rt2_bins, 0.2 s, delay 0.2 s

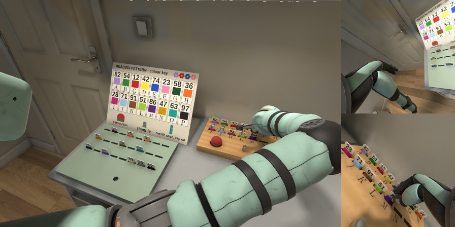R 486 -651 64, 12 -6 -99, 87 -48 13, 0, tips 12 35 104, 19 44 105, 4 43 105. L 447 123 344, 0 1 -100, -98 -19 0, 81, tips 13 10 103, 18 -89 104, 3 -90 105. Base. Camera -72 -242 639, 80 -12 -59, -18 -98 -5

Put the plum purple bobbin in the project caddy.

0 128 128 127 128 128 128 255 128 128 128 128 128 128 128 128 128 128 128 128 128 128 128 0 128 128 128 128 128 128 128 128 128 128 128 128
